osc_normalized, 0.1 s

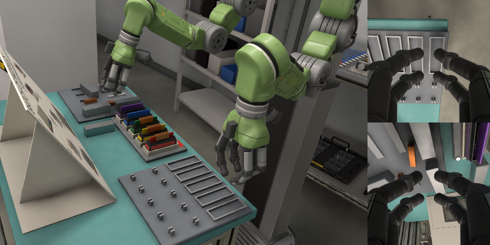R 532 -174 87, 35 -7 -94, 23 97 1, 15, tips 18 -16 147, 18 15 147, -18 15 146, -18 -15 147. L 453 328 96, 0 0 -100, 2 100 0, 13, tips 19 14 146, 18 -15 146, -18 -15 146, -18 15 146. Base. Camera 890 718 542, -51 -70 -51, -84 54 10

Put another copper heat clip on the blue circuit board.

[0.009, -0.043, -0.056, -0.009, 0.007, -0.009, 0.77, 0.000, 0.000, 0.000, 0.000, 0.000, 0.000, 0.000, 0.000, 0.000, 0.000, 0.000, 0.000, 0.000, 0.000, 0.000, 0.000, 0.000, 0.000, 0.80, 0.000, 0.000, 0.000, 0.000, 0.000, 0.000, 0.000, 0.000, 0.000, 0.000, 0.000, 0.000, 0.000, 0.000, 0.000]
